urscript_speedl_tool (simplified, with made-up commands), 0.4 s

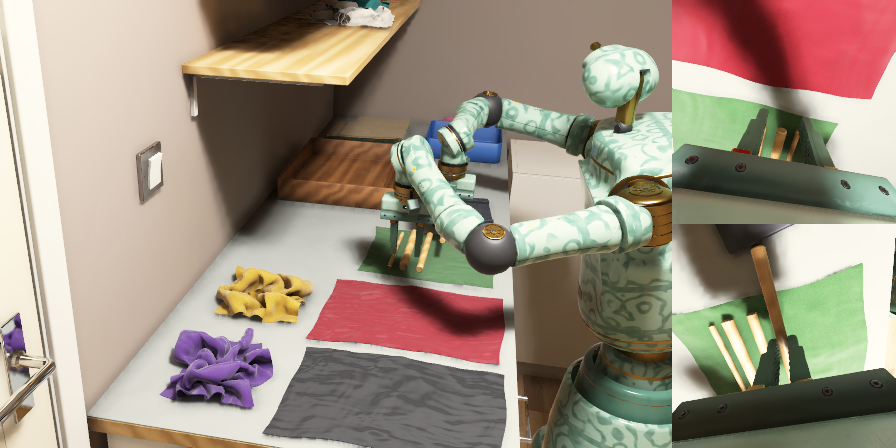R 288 676 1614, -1 100 1, 97 1 -24, 12. L 170 661 1419, 0 100 0, -97 0 23, 40. Base. Camera 740, 1 39 92, 100 -3 0

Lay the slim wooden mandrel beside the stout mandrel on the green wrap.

right: speedl(in_tool([-0.121, -0.014, 0.048, 0.00, 0.00, 0.00]), a=5)
right: rq_move(234)
left: speedl(in_tool([0.000, 0.000, 0.000, 0.00, 0.00, 0.00]), a=5)
left: rq_move(162)
set_base([0.000, 0.000, 0.000])
